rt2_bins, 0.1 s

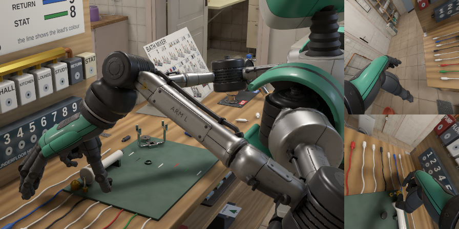R 581 154 85, 0 0 -100, 56 83 0, 12, tips 17 28 106, 17 67 107, 6 43 74, -10 40 66, -22 39 60. L 312 494 273, 1 0 -100, -88 -47 -1, 96, tips 15 12 123, 21 -106 124, 4 -106 125, -13 -107 122, -28 -104 102. Base. Camera -151 979 648, 46 -81 -36, -87 -49 0

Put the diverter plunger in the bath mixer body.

0 128 128 121 128 128 128 222 128 128 128 128 128 128 128 128 128 128 128 128 128 128 128 128 128 128 128 128 128 0 128 128 128 128 128 128 128 128 128 128 128 128 128 128 128 128 128 128
